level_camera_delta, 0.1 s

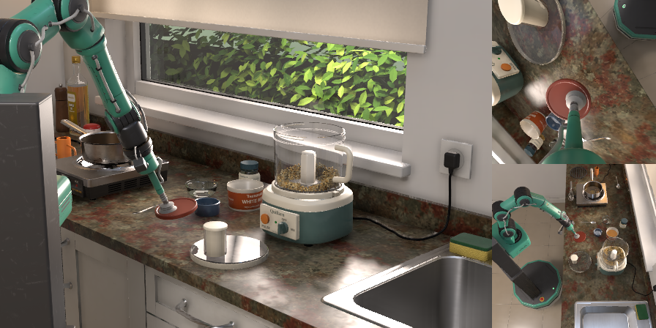R -180 621 1880, 36 91 22, -91 40 -14, 0. Camera 678, 0 26 97, 100 0 0

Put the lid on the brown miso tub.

R500463500500500500500
